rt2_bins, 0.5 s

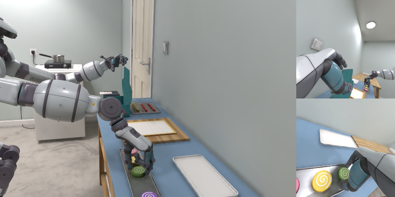R 736 -842 31, 0 0 -100, 70 -71 0, 32, tips 21 22 153, 22 93 154, 9 54 89. L 872 50 296, -29 -88 -37, -60 47 -65, 63, tips 21 -16 153, 30 -99 155, 6 -100 154. Base. Camera 459 -1631 531, 35 90 -26, 94 -35 3

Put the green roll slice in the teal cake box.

0 129 139 166 128 128 128 224 128 125 129 127 131 129 128 128 122 128 128 128 128 128 128 119 128 128 128 128 128 128 128 128 128 128 128 128
